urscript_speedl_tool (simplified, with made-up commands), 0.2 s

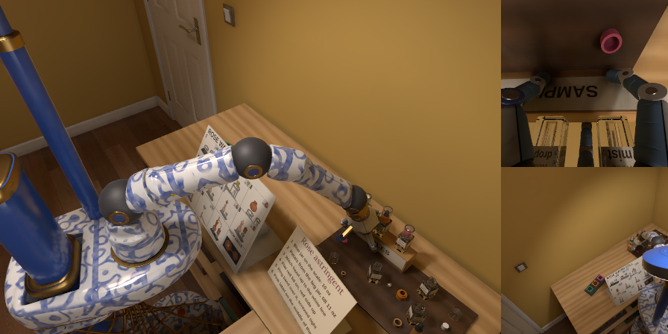R 344 927 693, 38 89 25, -13 -22 97, 85, tips 0 -65 147, 50 14 145, -27 21 149. Base. Camera 978, -3 68 74, 100 4 0

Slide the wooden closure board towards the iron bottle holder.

speedl(in_tool([0.000, 0.000, 0.000, 0.00, 0.00, 0.00]), a=5)
rq_move(130)
set_thumb([0.000, 0.000, 0.000])
set_index([-0.019, -0.002, 0.001])
set_middle([0.000, 0.000, 0.000])
set_base([0.000, 0.000, 0.00])
